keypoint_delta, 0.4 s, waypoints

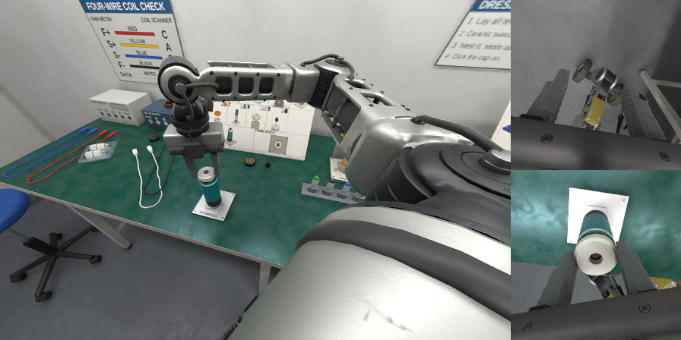R -123 297 302, 0 100 0, 100 0 10, 44. L -442 227 -105, 1 100 0, 35 0 94, 57. Base. Head -44 44. Camera 438, 0 70 72, 100 0 0

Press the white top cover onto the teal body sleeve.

R500509500510500501490500499 L500500500 B500500500 E501500
